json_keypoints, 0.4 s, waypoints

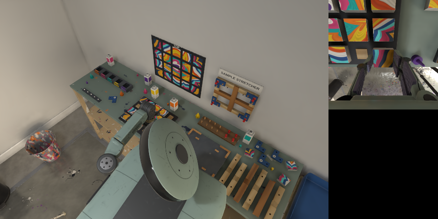R 465 346 55, 0 0 -100, -14 -99 0, 49. Base. Camera -84 -145 1162, 52 36 -77, 53 -85 -4
{"arm": {"points": [465.4, 346.4, 174.7, 470.2, 380.6, 54.7, 460.6, 312.3, 54.7]}, "base": [0.0, 0.0, 0.000]}

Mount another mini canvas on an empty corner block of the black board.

{"arm": {"points": [467.4, 345.8, 159.5, 471.7, 376.3, 39.5, 463.0, 315.5, 39.5]}, "base": [0.0, 0.2, 0.000]}
